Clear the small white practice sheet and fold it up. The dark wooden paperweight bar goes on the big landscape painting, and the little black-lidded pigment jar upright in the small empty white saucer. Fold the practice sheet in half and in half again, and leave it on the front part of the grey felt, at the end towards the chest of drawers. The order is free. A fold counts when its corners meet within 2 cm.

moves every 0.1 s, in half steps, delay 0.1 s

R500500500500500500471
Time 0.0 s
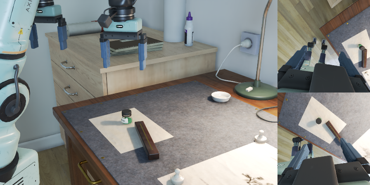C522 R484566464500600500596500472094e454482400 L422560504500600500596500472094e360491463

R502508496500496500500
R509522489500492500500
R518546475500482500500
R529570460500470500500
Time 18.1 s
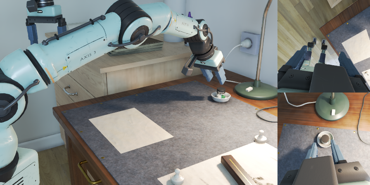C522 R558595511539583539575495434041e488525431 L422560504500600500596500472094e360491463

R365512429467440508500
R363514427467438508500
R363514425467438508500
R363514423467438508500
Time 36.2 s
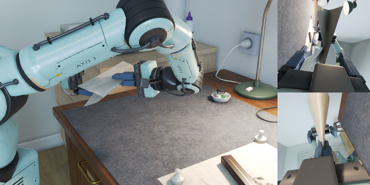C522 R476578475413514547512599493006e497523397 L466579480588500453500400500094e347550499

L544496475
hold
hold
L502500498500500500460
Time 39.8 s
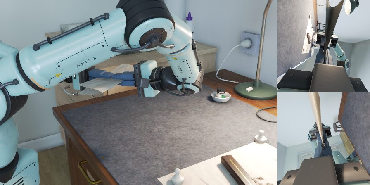C522 R476578475413514547512599493006e497523397 L474578476588500453500400500006e352551499

hold
hold
hold
hold
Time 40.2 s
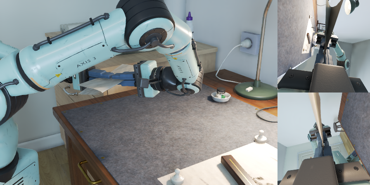C522 R476578475413514547512599493006e497523397 L474578476588500453500400500006e352551499

hold
hold
hold
hold
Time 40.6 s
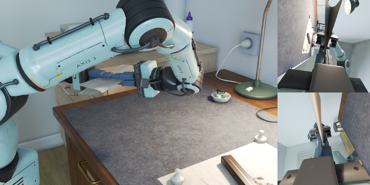C522 R476578475413514547512599493006e497523397 L474578476588500453500400500006e352551499

hold
hold
hold
hold
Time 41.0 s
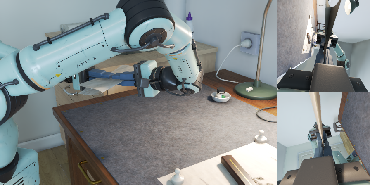C522 R476578475413514547512599493006e497523397 L474578476588500453500400500006e352551499

hold
hold
hold
hold
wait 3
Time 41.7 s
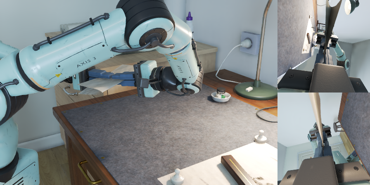C522 R476578475413514547512599493006e497523397 L474578476588500453500400500006e352551499

hold
hold
hold
hold
hold
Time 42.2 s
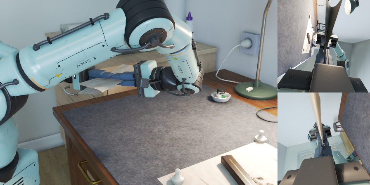C522 R475578475413514547512599493006e497523397 L474578476588500453500400500006e352551499

hold
hold
hold
hold
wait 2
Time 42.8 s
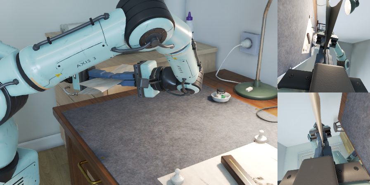C522 R475578475413514547512599493006e497523397 L474578476588500453500400500006e352551499

hold
hold
hold
hold
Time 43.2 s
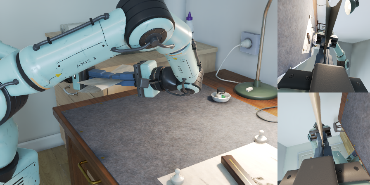C522 R475578475413514547512599493006e497523397 L474578476588500452500400500006e352551499

hold
hold
hold
R500500500500502500540
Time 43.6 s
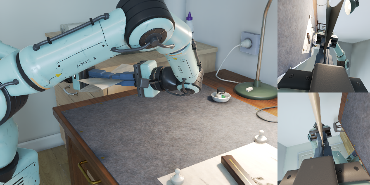C522 R475578475413514547512599493006e497523397 L474578476588500452500400500006e352551499

R500500500500502500540
R500500500500500500526
hold
R502500502
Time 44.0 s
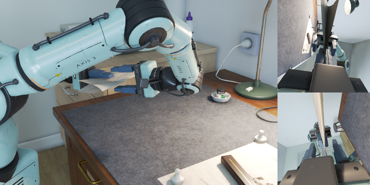C522 R476578475413514547512599493050e497523397 L474578476588500453500400500006e352551499

R511500517500500500500
R523500534
R541500561
R554500580
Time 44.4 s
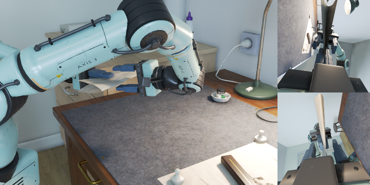C522 R478578479413514547512599493050e498526400 L474578476588500453500400500006e352551499

R556500583
R547500570
R531500546
R516500525
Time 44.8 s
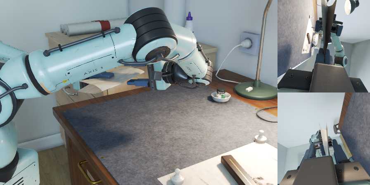C522 R486578491413514547512599493050e500534409 L474578476588500453500400500006e352551499

hold
R502500502500500500475
hold
hold
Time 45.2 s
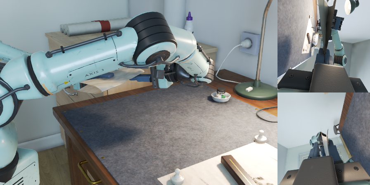C522 R487578492413514547512599493025e500535410 L474578476588500453500400500006e352551499

R500500500
R500500500500500500475
hold
hold
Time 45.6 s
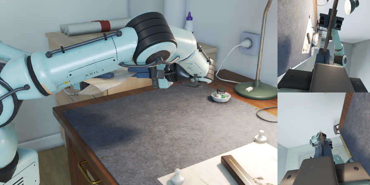C522 R487578492413514547512599493006e500535410 L474578476588500453500400500006e352552499

hold
hold
hold
hold
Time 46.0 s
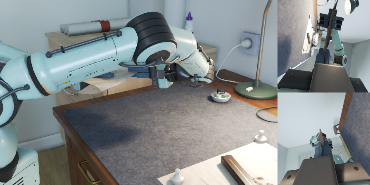C522 R487578492413514547512599493006e500535410 L474578476588500453500400500006e352552499

hold
hold
hold
hold
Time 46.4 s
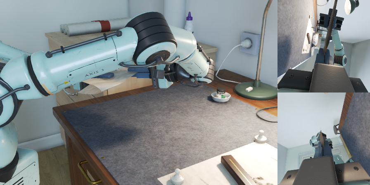C522 R487578492413514547512599493006e500535410 L474578476588500453500400500006e352552499

hold
hold
hold
hold
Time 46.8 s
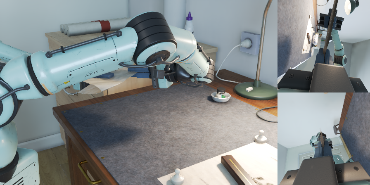C522 R487578492413514547512599493006e500535410 L474578476588500453500400500006e352552499

hold
hold
hold
hold
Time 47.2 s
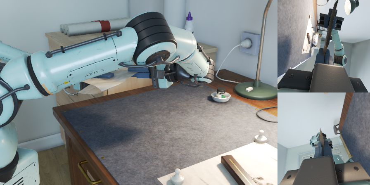C522 R487578492413514547512599493006e500535410 L474578476588500453500400500006e352552499

hold
hold
hold
hold
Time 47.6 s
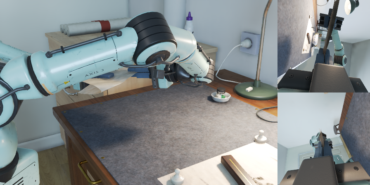C522 R487578492413514547512599493006e500535410 L474578476588500453500400500006e352552499

hold
hold
hold
hold
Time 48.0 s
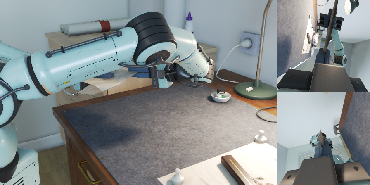C522 R487578492413514547512599493006e500535410 L474578476588500453500400500006e352552499

hold
hold
hold
hold
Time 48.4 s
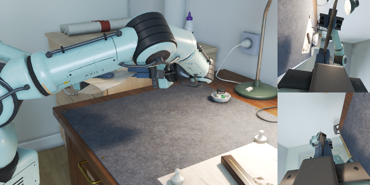C522 R487578492413514547512599493006e500535410 L474578476588500453500400500006e352552499

hold
hold
hold
hold
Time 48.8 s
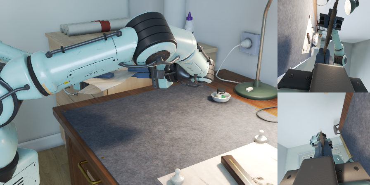C522 R487578492413514547512599493006e500535410 L474578476588500453500400500006e352552499

hold
hold
hold
hold
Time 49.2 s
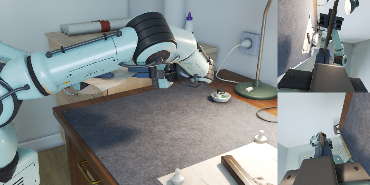C522 R487578492413514547512599493006e500535410 L474578476588500453500400500006e352552499

hold
hold
hold
hold
hold
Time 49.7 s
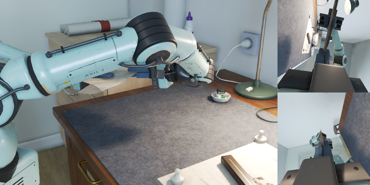C522 R487578492413514547512599493006e500535410 L474578476588500453500400500006e352552499

hold
hold
hold
hold
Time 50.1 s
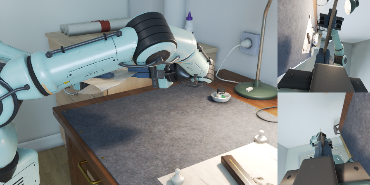C522 R487578492413514547512599493006e500535410 L474578476588500453500400500006e352552499

hold
hold
hold
hold
hold
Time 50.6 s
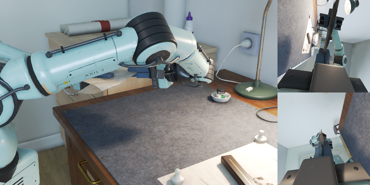C522 R487578492413514547512599493006e500535410 L474578476588500453500400500006e352552499

hold
hold
hold
hold
